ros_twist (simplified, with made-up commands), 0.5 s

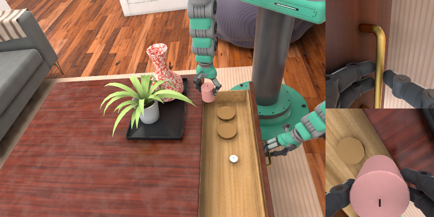R 464 23 249, 0 -1 -100, 29 -96 1, 52, tips 0 -36 145, 12 33 146, -12 33 146. L 425 352 58, 43 -40 -81, -59 55 -59, 7, tips 0 12 144, 12 -12 146, -12 -13 146. Camera 1001 681 1035, -29 -64 -71, -80 57 -19

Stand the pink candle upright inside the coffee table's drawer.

right_twist: {linear: {x: 0.075, y: 0.201, z: -0.088}, angular: {x: 0.00, y: 0.01, z: 0.48}}
right_gripper: {position: 0.037}
right_thumb: {thumb_x: 0.000, thumb_y: 0.000, thumb_z: 0.000}
right_index: {index_x: 0.000, index_y: 0.000, index_z: 0.000}
right_middle: {middle_x: 0.000, middle_y: 0.000, middle_z: 0.000}
left_twist: {linear: {x: -0.015, y: 0.013, z: 0.022}, angular: {x: 0.00, y: 0.00, z: 0.00}}
left_gripper: {position: 0.021}
left_thumb: {thumb_x: 0.000, thumb_y: 0.005, thumb_z: 0.002}
left_index: {index_x: 0.000, index_y: -0.005, index_z: 0.002}
left_middle: {middle_x: 0.000, middle_y: -0.004, middle_z: 0.002}
